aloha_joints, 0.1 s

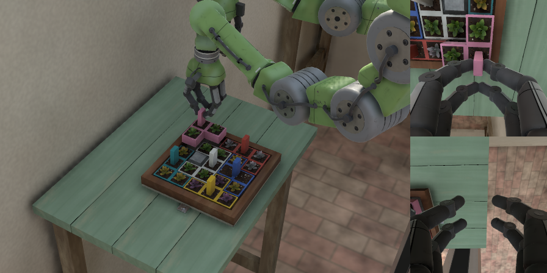R joints 10 -11 81 39 126 140 -142, 513 -274 180, 0 0 -100, -20 -98 0, 36, tips 19 -26 147, 18 26 146, -18 26 147, -18 -26 146. L joints -35 17 36 50 132 130 -24, 501 -90 104, -1 2 -100, 98 -20 -1, 6, tips 18 10 146, 18 -12 146, -18 -5 146, -18 6 145. Torso joints 822. Base. Camera 162 1021 1005, 22 -73 -65, -95 -31 3
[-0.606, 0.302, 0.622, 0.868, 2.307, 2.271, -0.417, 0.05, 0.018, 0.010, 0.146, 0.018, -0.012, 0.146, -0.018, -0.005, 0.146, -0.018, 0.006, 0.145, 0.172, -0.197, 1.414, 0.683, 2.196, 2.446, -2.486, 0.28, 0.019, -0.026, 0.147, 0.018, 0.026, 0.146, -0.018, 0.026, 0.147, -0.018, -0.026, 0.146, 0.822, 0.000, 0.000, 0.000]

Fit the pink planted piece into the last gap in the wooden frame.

[-0.603, 0.297, 0.626, 0.870, 2.304, 2.274, -0.422, 0.00, 0.018, -0.007, 0.138, 0.018, 0.012, 0.134, -0.018, 0.017, 0.133, -0.018, -0.016, 0.133, 0.173, -0.198, 1.414, 0.684, 2.196, 2.446, -2.486, 0.28, 0.019, -0.026, 0.147, 0.018, 0.026, 0.146, -0.018, 0.026, 0.147, -0.018, -0.025, 0.146, 0.822, 0.000, 0.000, 0.000]
